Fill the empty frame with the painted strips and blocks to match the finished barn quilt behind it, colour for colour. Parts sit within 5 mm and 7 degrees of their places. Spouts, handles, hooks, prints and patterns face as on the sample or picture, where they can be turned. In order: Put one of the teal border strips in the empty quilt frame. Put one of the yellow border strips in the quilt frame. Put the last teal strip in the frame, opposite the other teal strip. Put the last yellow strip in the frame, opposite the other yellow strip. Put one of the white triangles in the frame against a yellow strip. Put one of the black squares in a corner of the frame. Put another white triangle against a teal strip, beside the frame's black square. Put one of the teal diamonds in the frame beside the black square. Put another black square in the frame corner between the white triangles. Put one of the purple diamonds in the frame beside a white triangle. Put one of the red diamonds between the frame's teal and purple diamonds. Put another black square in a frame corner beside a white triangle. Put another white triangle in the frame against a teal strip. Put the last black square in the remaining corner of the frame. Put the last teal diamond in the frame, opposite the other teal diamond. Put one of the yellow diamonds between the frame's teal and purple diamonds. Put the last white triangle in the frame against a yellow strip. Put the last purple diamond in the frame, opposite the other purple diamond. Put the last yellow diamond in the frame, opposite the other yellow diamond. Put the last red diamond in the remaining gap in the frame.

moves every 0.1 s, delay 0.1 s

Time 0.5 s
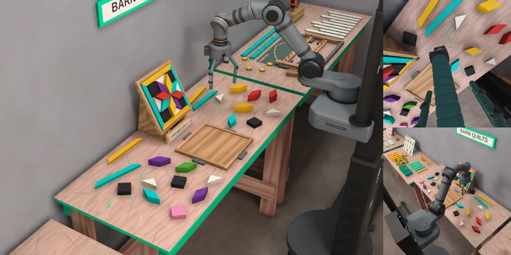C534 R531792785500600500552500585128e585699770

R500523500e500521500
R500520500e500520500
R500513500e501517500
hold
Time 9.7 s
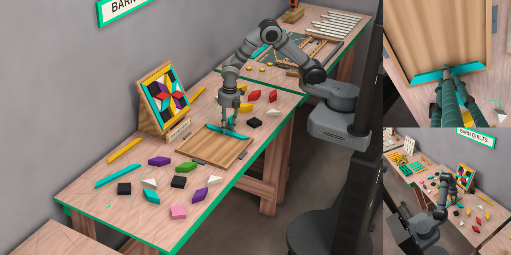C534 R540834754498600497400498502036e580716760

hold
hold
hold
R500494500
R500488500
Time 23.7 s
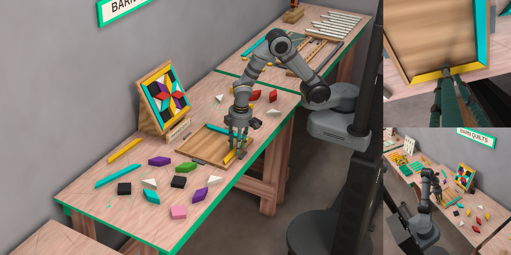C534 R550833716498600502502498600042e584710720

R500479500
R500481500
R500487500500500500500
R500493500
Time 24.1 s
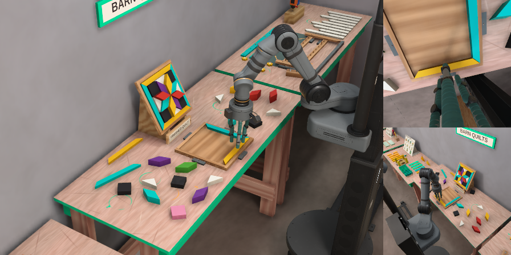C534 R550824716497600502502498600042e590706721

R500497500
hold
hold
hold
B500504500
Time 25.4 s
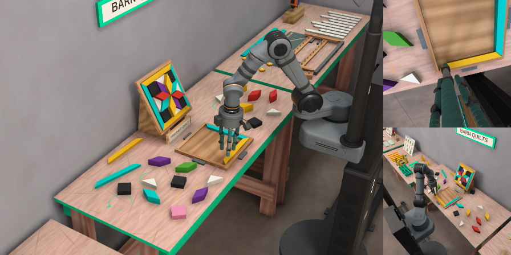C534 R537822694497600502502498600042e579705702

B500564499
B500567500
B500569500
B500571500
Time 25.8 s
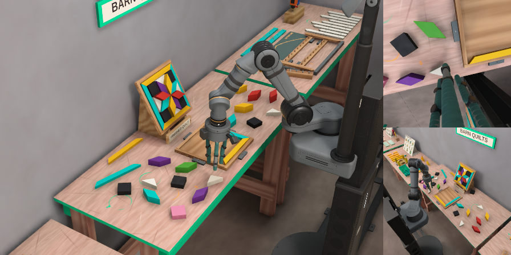C534 R522822670497600502502498600042e565705679

B499571500
B499571500
B500569499
B500567499
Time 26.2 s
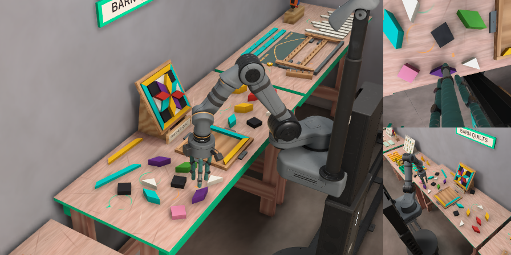C534 R506822644497600502502498600042e549705653

B500564500
B500559500
B499554500
B499549500
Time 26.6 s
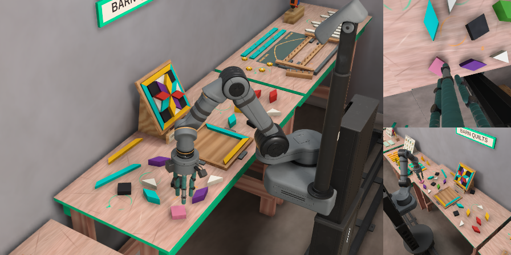C534 R492822621498600502502498600042e534705629

B500542500
B500535500
B500528500
B500520500
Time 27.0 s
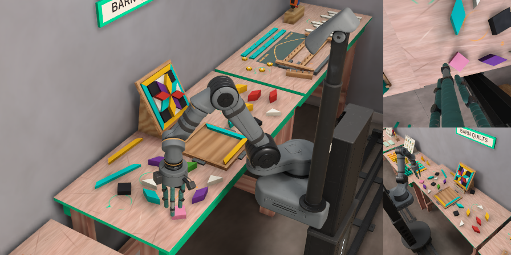C534 R482822606498600502502498600042e525705613

B500511500
hold
hold
hold
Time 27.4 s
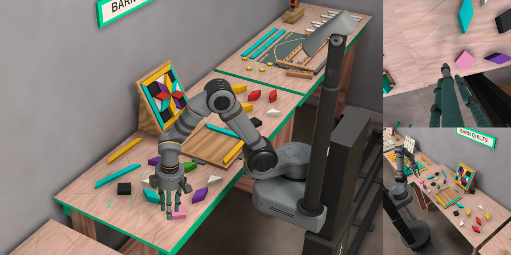C534 R480822603498600502502498600042e521705608

hold
hold
hold
hold
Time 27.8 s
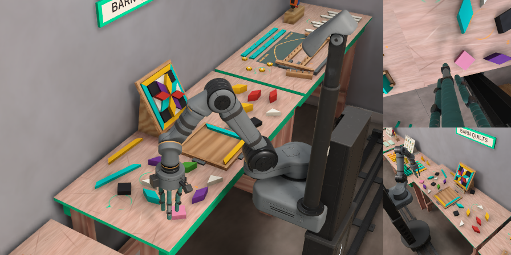C534 R480822603497600502502498600042e522705608

R496500505
R491500511500501500500
R483501521500503501500
R476501530501504502500
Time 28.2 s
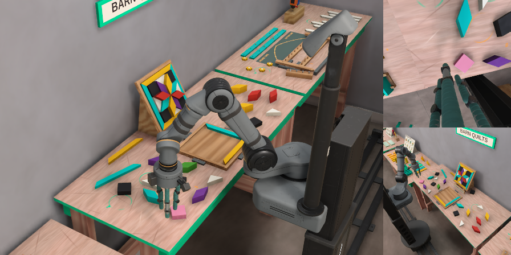C534 R478822606497600502503498600042e520706610

R470501538501505502500
R466501543501505502509
R465502545501505502500
R465502544501505502500
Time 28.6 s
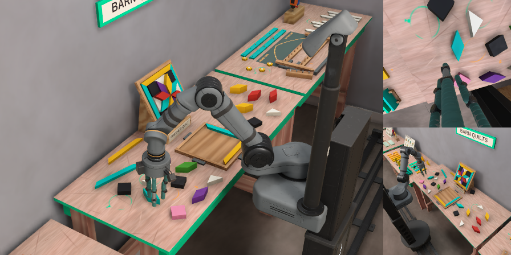C534 R464823623495600504511497599046e513709619

R465501544502506502500
R465501544502506502500
R465501544502505503500
R464501544502505503500
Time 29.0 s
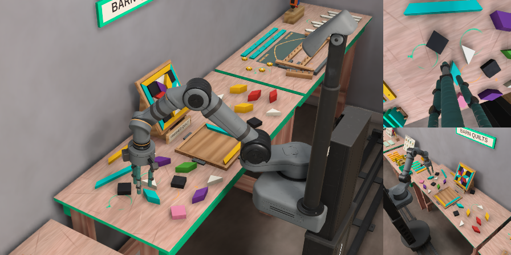C534 R450823642494600506519495598051e504717630

R464501544502505503500
R464502543501505502500
R465503542501505502500
R467506540502505503500
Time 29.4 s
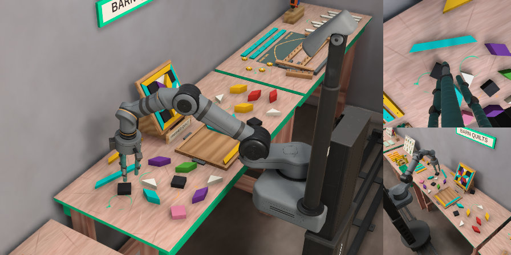C534 R435824661493599508527494596051e496729642

R473510532502504503500
R480512523501503503500
R488512512
R494510505
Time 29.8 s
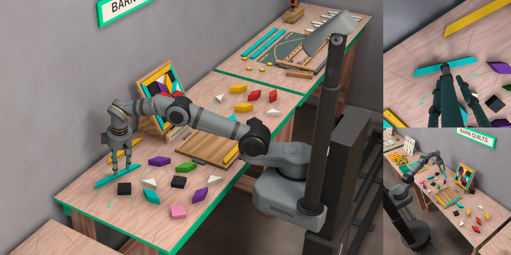C534 R425828673491599511533493594051e489746652

R497505501
hold
hold
R499502500
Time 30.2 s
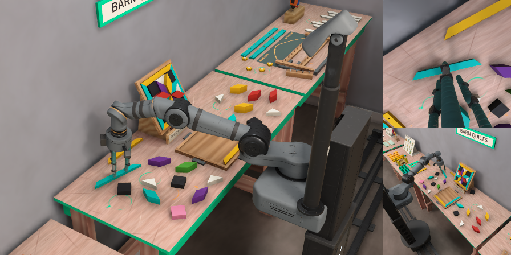C534 R424830674490599511533493594051e488750652

R498505500
R498509501
R498512501
R499512501
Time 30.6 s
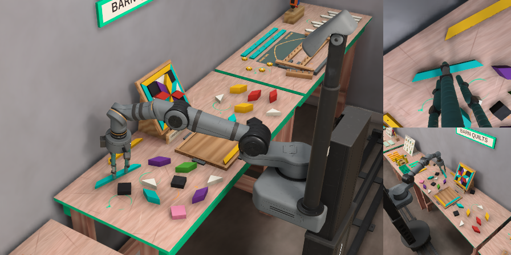C534 R424833674490599511533493594051e488751653

R499509500500500500481
R500505500
hold
R500501500
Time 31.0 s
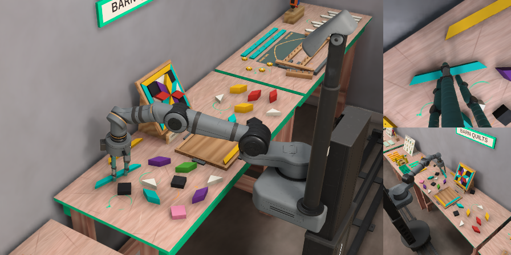C534 R423837674490599511533493594043e487754653

hold
hold
hold
R500501500500500500494
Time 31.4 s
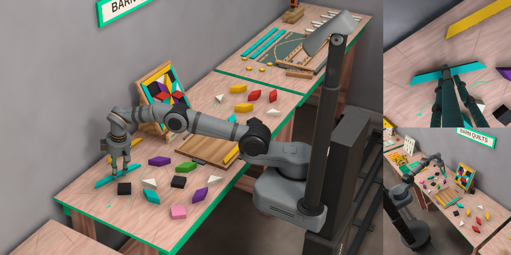C534 R423837674490599511533493594035e487754653

hold
hold
R500495500
R500487500
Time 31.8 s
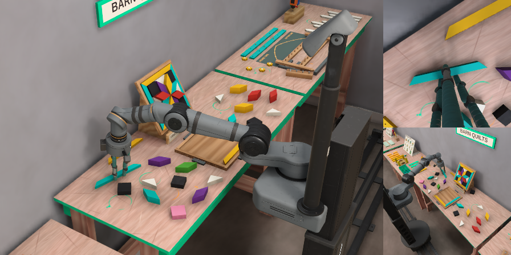C534 R423837674490599511533493594035e487754653

R500477500
R502472500
R509475503500503499500
R518482507500508499500
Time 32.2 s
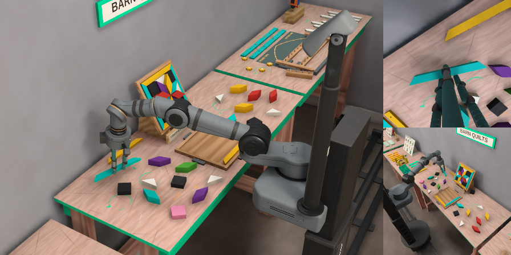C534 R424827674490599511533493594035e488750653

R529488511499513499500
R539492514499516499500
R545496517499518499500
R548499517498519498500e523472502
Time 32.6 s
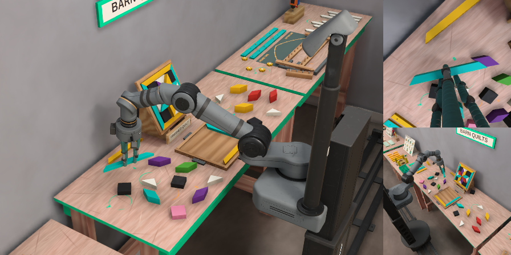C534 R437822680492599512551494586035e495734653

R548501517498519498500
R547501516498519498500
R547501517498519498500
R546500517498519498500
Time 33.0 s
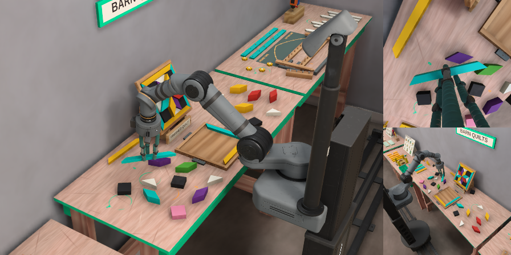C534 R457822687497599510573496568035e505722655

R546500517498519499500
R546500517498519499500
R547500517499519499500
R547500517499519499500
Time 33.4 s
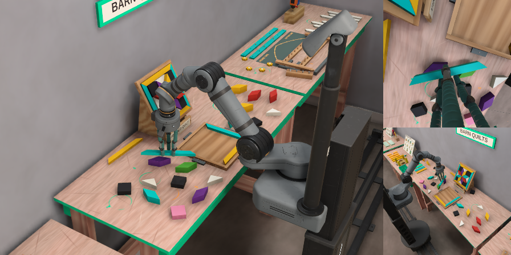C534 R477822694500600508589497545035e515716659

R546500517498519499500
R545500517498519499500
R544502517498518500500
R541504515499517500500
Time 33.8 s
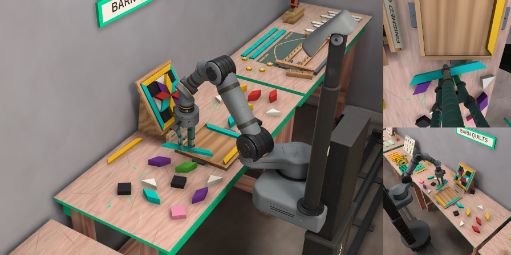C534 R497822702501600506598498517035e525711663

R534508513499514500500
R525512509499510500500
R514512505500506499500
R506510502
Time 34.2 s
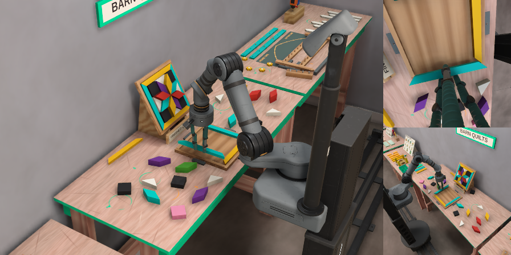C534 R510826706501600503600499499035e532710669

R501506500
R500502500500500500500
hold
hold
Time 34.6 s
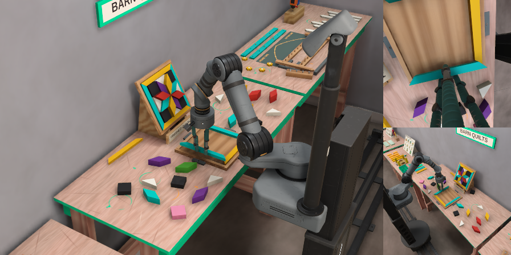C534 R511828707502600504600498498035e531712670

hold
R499502499
R499504499
R499506500
R499506500
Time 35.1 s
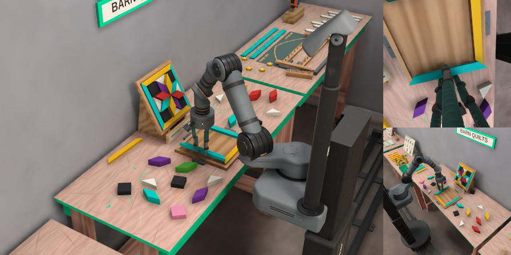C534 R511829707502600504600498498035e531712670

R499505500
R500505499
R500505499
R500505499
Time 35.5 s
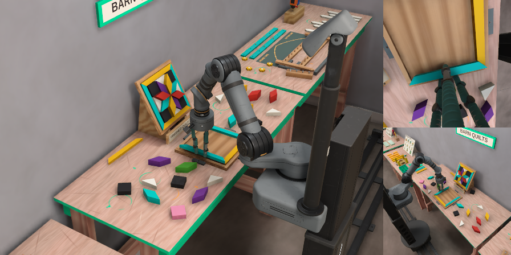C534 R511832706502600504600498498035e530714671

R500505499
R500505499
R500504500
R500502500500500501500
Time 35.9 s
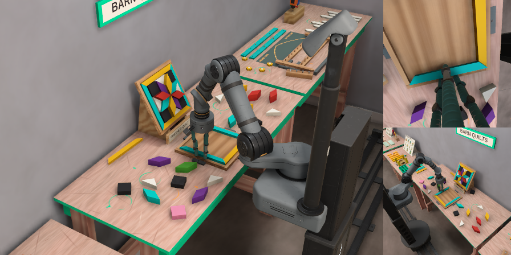C534 R511834706502600504600498498035e529715672

hold
hold
R500501500499500500510
R500501500499500500507
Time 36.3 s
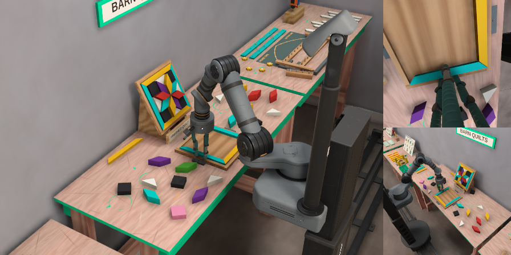C534 R511834706502600504600498498035e529715672

R500501500500500500500
hold
hold
hold
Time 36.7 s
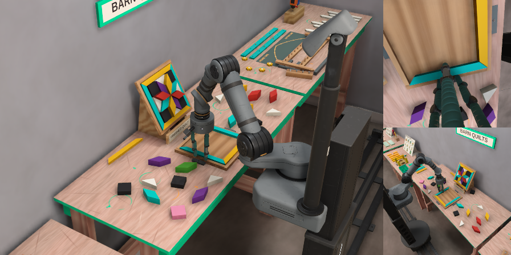C534 R511834706502600504600498498045e529715673

hold
hold
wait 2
R500494500
R500487500
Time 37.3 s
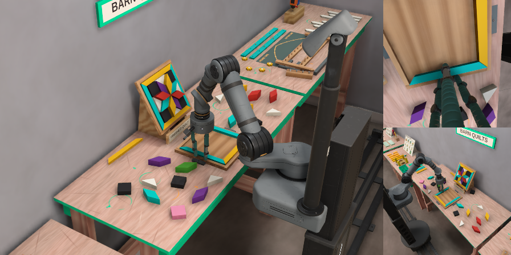C534 R511834706502600504600498498042e529715673

R497482500500500501500
R493480500500501502500
R482483502500504506500
R471488503499506510474
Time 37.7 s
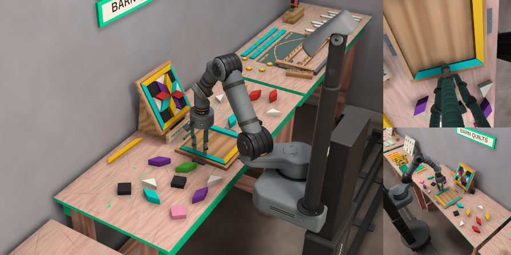C534 R509827706500600504600500497042e531711669

R462493503499508513500
R456496504501510515500
R452498504502511515500
R449499505502511515500
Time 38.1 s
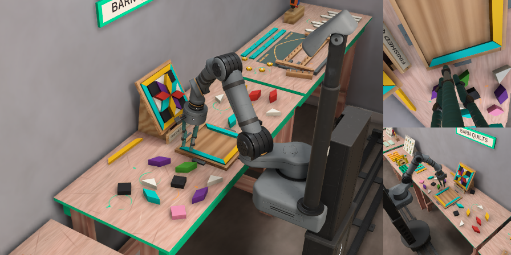C534 R494824707483598505597517486027e531711669

R446500507502511515500
R445500509503511513500
R444499509503510510500
R444499510502510508500
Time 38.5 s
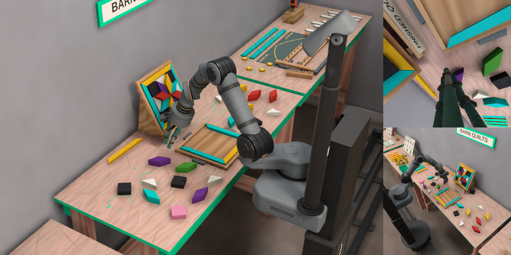C534 R472823710466593512589536471016e524715668

R444500512502510506500
R445500514502509504500
R445500514501508502500
R446500514500508502500
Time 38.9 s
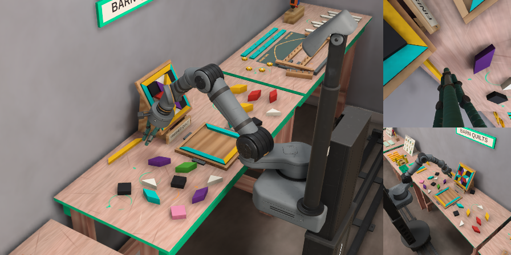C534 R448823715461590519581543460016e513724669

R449503514501508501500
R453506513501507501500
R463511509501506501500
R475515507501504501500
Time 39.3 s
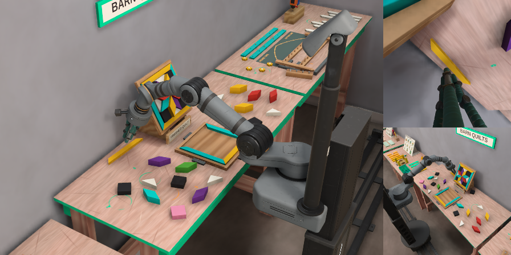C534 R427824721463590523576543451016e501740673

R487514504
R496511503
R499506501
R499502500500500501500
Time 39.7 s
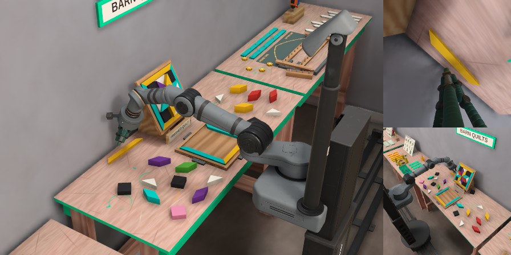C534 R420830723464590525574544449016e497752675

hold
hold
R500503501
R500506501
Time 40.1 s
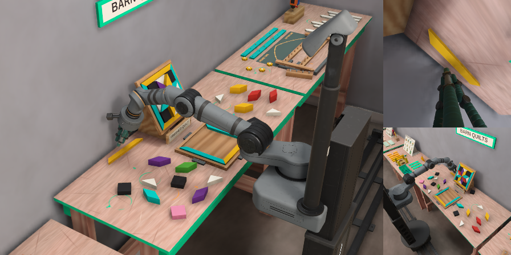C534 R420830723463590525574545449016e497752675

R500510501500501500500
R500511501
R501509499500500499500
R503505498499500498500
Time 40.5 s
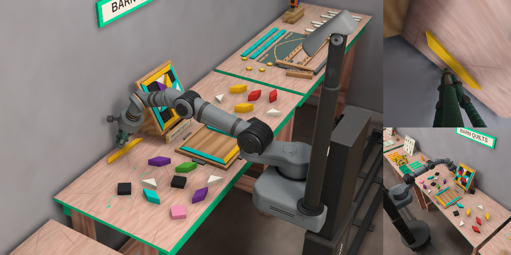C534 R420834723464590525573544448016e496754675

R507502495498500497500
R511502493496500495500
R513501490495500493500
R514501490495500493500
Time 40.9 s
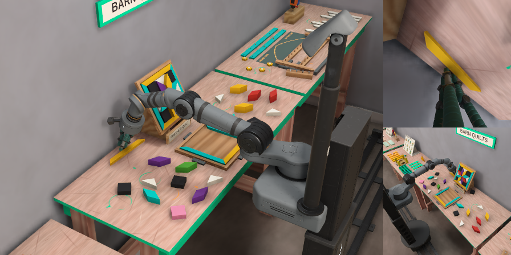C534 R423836721468592523575539447016e496755676

R513501491495500493500
R512501492496500494500
R510501493497500495500
R507501494497500496500
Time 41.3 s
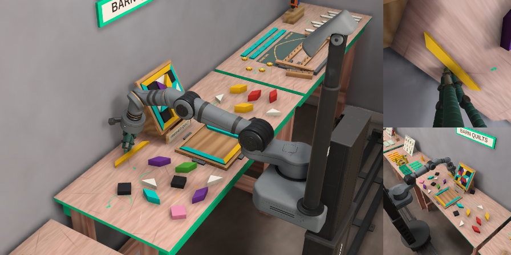C534 R428836717477596516578528445016e496756677

R505500496
R504500499499500498500
R501495499499500499500
R500492500499500500534
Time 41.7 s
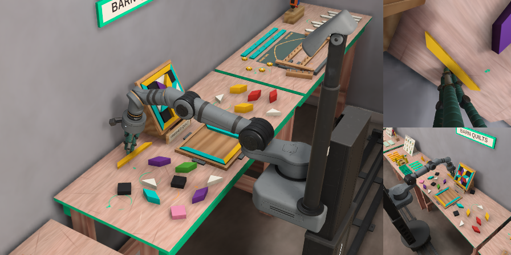C534 R430836716481597514579523444016e496757678

R503490499499500499500
R507490495498500498500
R512492491497500496500
R516496489497500494500
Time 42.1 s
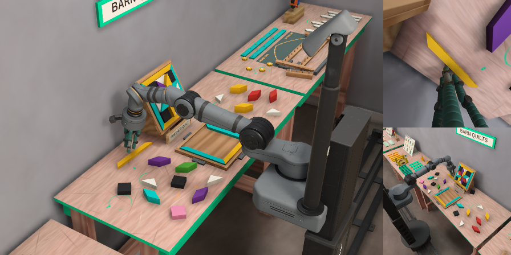C534 R432832715482598512580521444028e496755679

R514498490497500495500
R509499493498500497500
hold
hold
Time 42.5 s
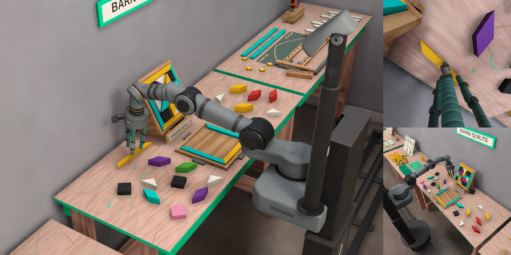C534 R437831711489599508581514443050e497751678

hold
R501502500
R501505499
R500509499
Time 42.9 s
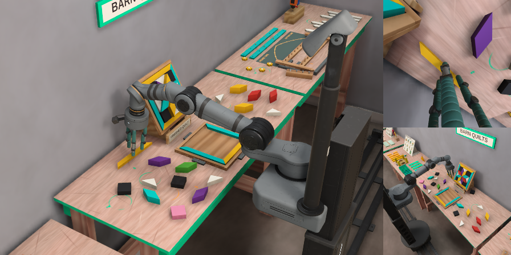C534 R438831711489599508581513443050e497751678

R500512499
R500511500
R500508500499500500481
R500505500
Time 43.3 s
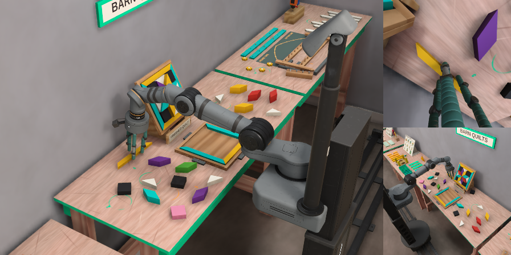C534 R437836710489599508581513443050e497752677

R500503500
hold
R500501500
hold
